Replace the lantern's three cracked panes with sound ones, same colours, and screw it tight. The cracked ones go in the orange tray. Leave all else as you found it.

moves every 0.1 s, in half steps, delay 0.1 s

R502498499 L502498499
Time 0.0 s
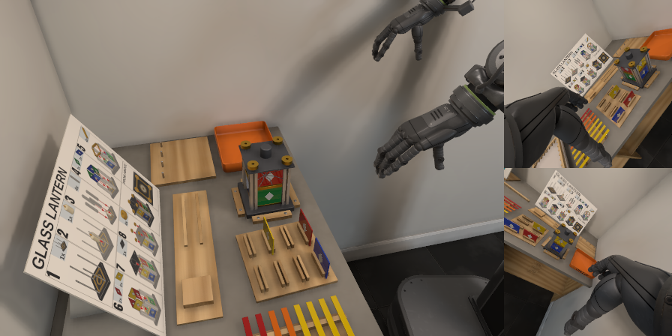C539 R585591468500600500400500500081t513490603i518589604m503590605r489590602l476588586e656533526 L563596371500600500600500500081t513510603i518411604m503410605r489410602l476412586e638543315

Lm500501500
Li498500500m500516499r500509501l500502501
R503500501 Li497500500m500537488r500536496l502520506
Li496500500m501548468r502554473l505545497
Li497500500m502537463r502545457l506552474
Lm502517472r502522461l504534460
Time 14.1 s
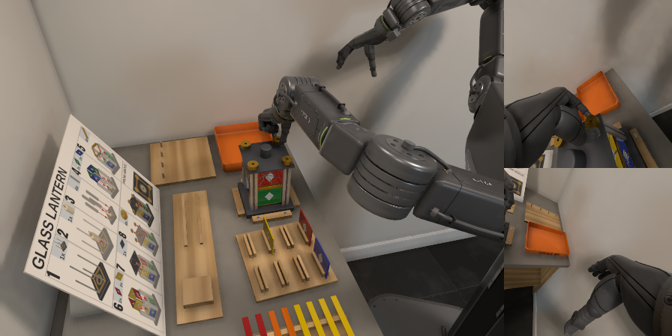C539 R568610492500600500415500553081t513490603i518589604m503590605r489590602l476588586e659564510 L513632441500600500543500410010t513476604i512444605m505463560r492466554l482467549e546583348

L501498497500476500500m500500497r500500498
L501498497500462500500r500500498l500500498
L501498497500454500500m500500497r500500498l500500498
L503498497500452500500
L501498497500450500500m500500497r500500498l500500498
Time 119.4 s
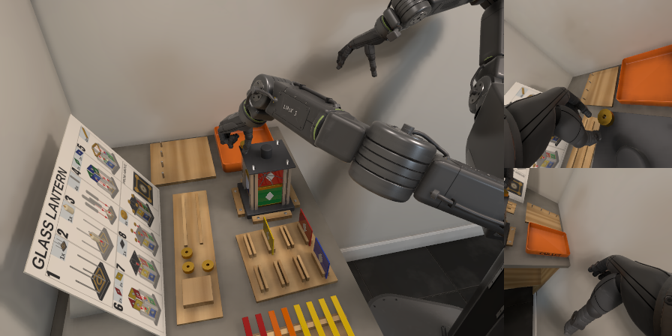C539 R568610491500600500415500553081t513490603i518589604m503590605r489590602l476588586e658563509 L488632432501600500586500448016t513481605i513442605m505463562r492466555l482468549e548582357

L530496560i500499500e512500555
L550498530t509495500e512480517
L566500489t509490499e512458467
L541500457t503495499
L497498446t500499500
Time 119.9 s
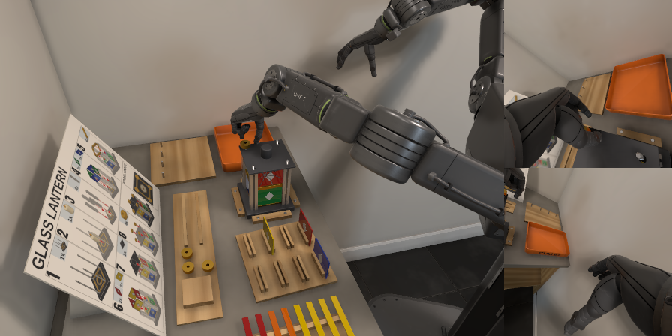C539 R568610492500600499415500553081t513490603i518589604m503590605r489590602l476588586e659564509 L496632441500600500586500448017t513481605i513441605m505463562r492466555l482468549e550578361

L475498437t498500500
L478500432
L488500437t499500500
Lt499502500i499512499
Li500508499
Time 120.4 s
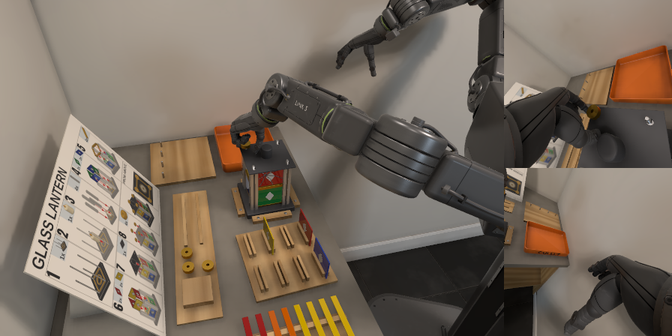C539 R568610492500600499415500553081t513490603i518589604m503590605r489590602l476588586e658563509 L495632430500600500586500448017t513479604i513435606m505463562r492466555l482468549e549577349

L504498499i500502500
Li500499500
hold
hold
hold
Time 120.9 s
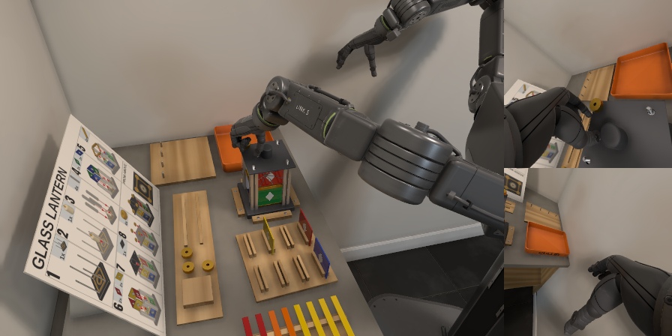C539 R568610492500600499415500553081t513490603i518589604m503590605r489590602l476588586e659564509 L495632428500600500586500448016t513481604i513441605m505463562r492466555l482468549e549577348

hold
hold
hold
L463498521
L435498540
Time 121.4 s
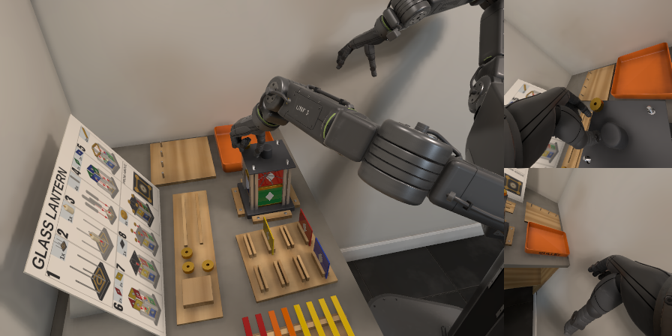C539 R568610492500600500415500553081t513490603i518589604m503590605r489590602l476588586e659563509 L495632428500600500586500448016t513481604i513441605m505463562r492466555l482468549e549577348

L459500549e495530575
L507500548
L531496555
L534494558
L552496531t509495501
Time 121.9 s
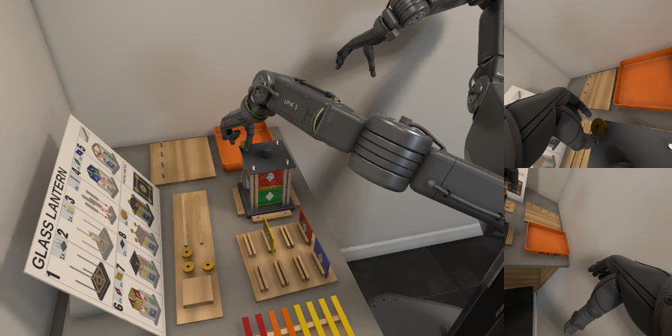C539 R568610491500600500415500553081t513490603i518589604m503590605r489590602l476588586e659564509 L490632437500600500586500449020t505485604i513441605m505463562r492466555l482468549e549581360

L568500490t510489500
L539500458t504494500e503466446
L495498445t500499500
L475496437t498501500
L473500435
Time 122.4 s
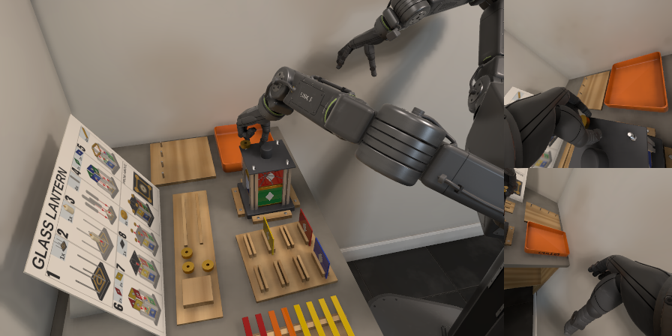C539 R568610492500600499415500553081t513490603i518589604m503590605r489590602l476588586e659563509 L498631437500600501586501448015t514479605i514440605m505463562r492466555l482468549e550576356

L452502461i498507499
L435500502i499513499
L463498535i500505500
L510500551i500501500e504506551
L532500559i500499500e510496549
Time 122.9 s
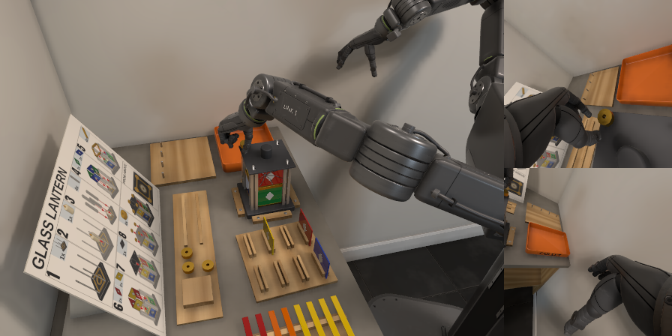C539 R568610491500600500415500553081t513490603i518589604m503590605r489590602l476588586e658563509 L487631432500600500586500448015t513480605i513442605m505463562r492466555l482468549e548581357

L532496559e511498553
L550496530t508495500e511482515
L568498488t509490500
L541500457t503495499
L497498446t500499500
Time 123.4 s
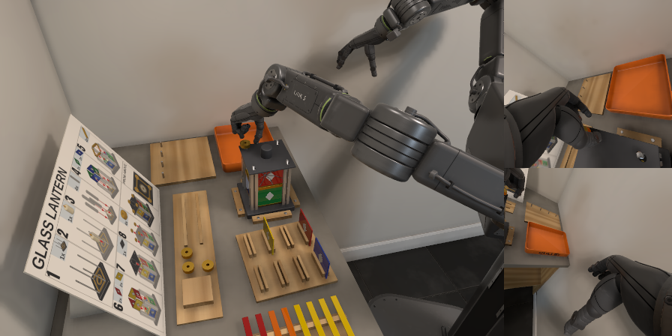C539 R568610492500600499415500553081t513490603i518589604m503590605r489590602l476588586e659563509 L496631441500600500586500448016t513481605i513441605m505463562r492466555l482468549e550578361

L473498437
L471500436
L449502460
L435500500i499512499
L465496535i499506499e496528564
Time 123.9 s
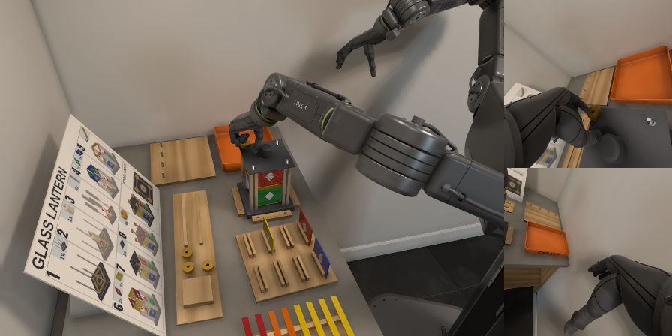C539 R568610492500600499415500553081t513490603i518589604m503590605r489590602l476588586e658563509 L493631431500600500586500448018t513480605i513437606m505463562r492466555l482468549e549578351

L510500551i500501500e507504553
L532500559
L532498559i500499500
L550496530t508496500
L566500489t509490500
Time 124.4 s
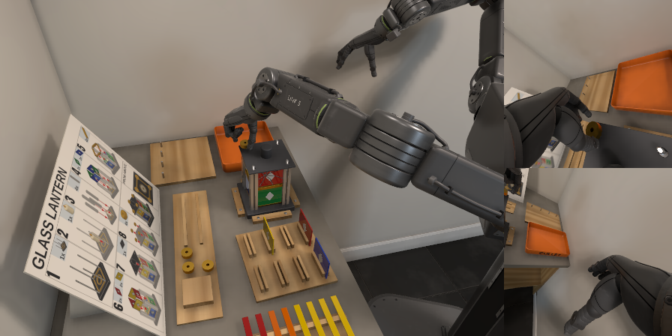C539 R568610491500600500415500553081t513490603i518589604m503590605r489590602l476588586e659564509 L491631439500600500586500448024t507488605i513441605m505463562r492466555l482468549e549580362

L539500458t503495499
L497498446t500499500e497488459
L475496437
L473498435i499500500
L451500459i498505500
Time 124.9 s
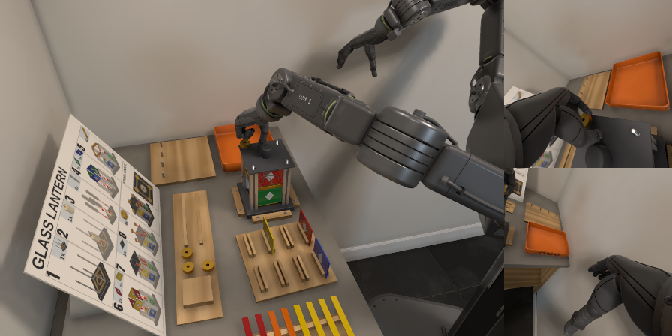C539 R569610492500600499415500553081t513490603i518589604m503590605r489590602l476588586e659563509 L497631436500600501585501448018t514480604i515436606m505463562r492466555l482468549e550576355

L436500504i499512499
L464498537i500505500
L510500551i500501500
L532500559i500499500e511496547
L528498560
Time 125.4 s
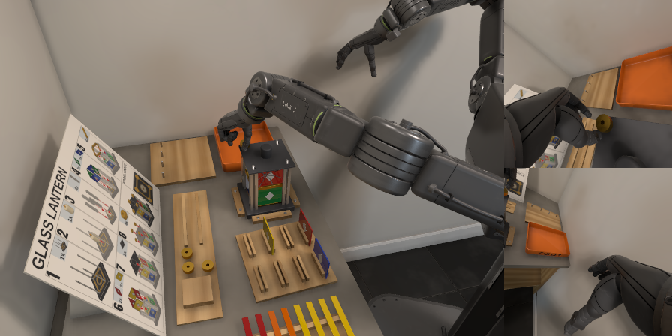C539 R568610492500600500415500553081t513490603i518589604m503590605r489590602l476588586e658563509 L488631435500600500586500448016t511481605i513442605m505463562r492466555l482468549e548581358

L527498537t505493500
L530500501t502492499
L519500467t500497499
L500496449t499500500
L491498461t499501500
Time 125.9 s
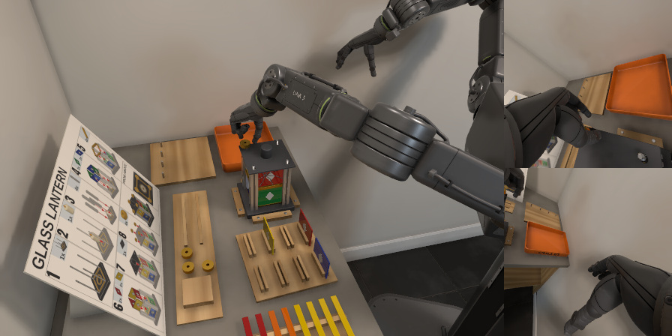C539 R568610492500600499415500553081t513490603i518589604m503590605r489590602l476588586e658563509 L494631441500600500586500449015t513479604i513441605m505463562r492466555l482468549e550578361

L493498479
hold
hold
hold
Lt500498500i500503500
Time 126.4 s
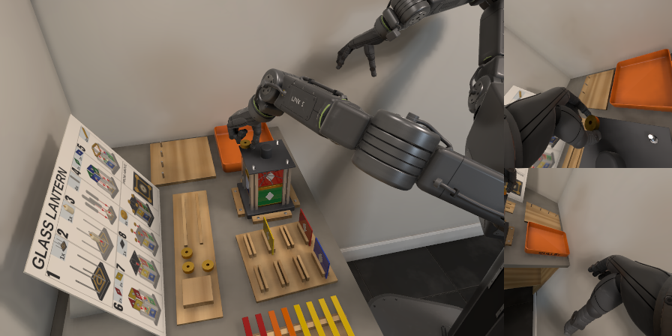C539 R568610492500600499415500553081t513490603i518589604m503590605r489590602l476588586e659564509 L493631436500600500586500448016t512480604i513441605m505463562r492466555l482468549e549578357

Lt500495500i500505500
Li500505500
Lt500496500i500500499
Li501505499
Lt501493498i501510498m500500498r500500499l501499499
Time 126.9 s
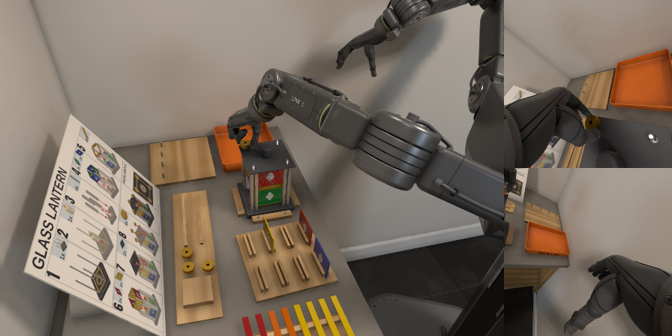C539 R568610492500600500415500553081t513490603i518589604m503590605r489590602l476588586e659563509 L493631436500600500586500448012t512478605i512442606m505463562r492466555l482468549e549578357

Lt501488496i502515496m500500497r500500497l501500498
Lt501488496i502515496
Lt501487496m500500497l500500498
L503496497r500500498l500500498
L503492497m500500497r500500498
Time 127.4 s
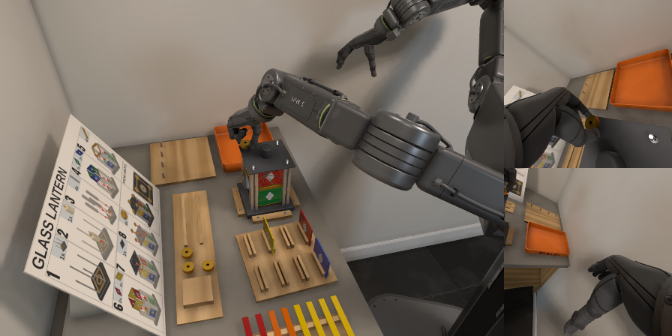C539 R568610492500600500415500553081t513490603i518589604m503590605r489590602l476588586e659563509 L493631436500600500586500448010t512476604i513444605m505463559r492466553l482467547e549578357

L503490497i502515496r500500498l501499498
L503488497
L503490497m500500498r500500498l500499498
hold
L501496497
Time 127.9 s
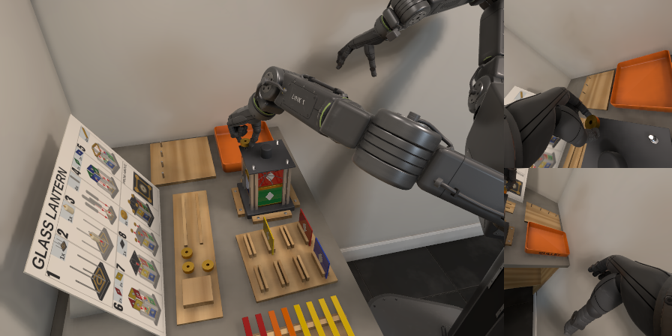C539 R568610492500600500415500553081t513490603i518589604m503590605r489590602l476588586e659563509 L493630436500600500586500448010t512476604i513444606m506463556r492466550l483466545e549578357

Lm500500498r499499498l500499499
hold
L501496497
L503484497
L503466497
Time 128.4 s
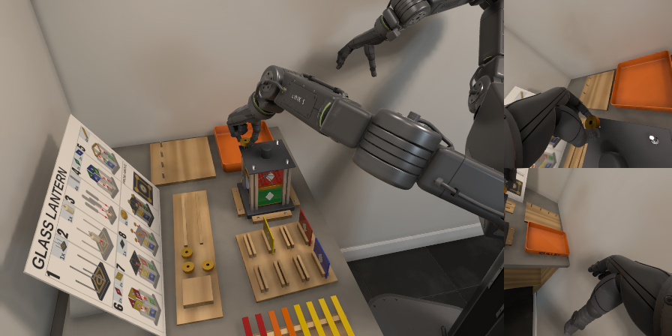C539 R568610492500600500415500553081t513490603i518589604m503590605r489590602l476588586e659563509 L493629436500600500586500448010t512477604i512444605m506463553r491465548l482465543e549578357

L499442490t502487497i502514496m500499499r500499499e509480501
L496428482e511476496
L489442466e507480483
L483472449
L472514427
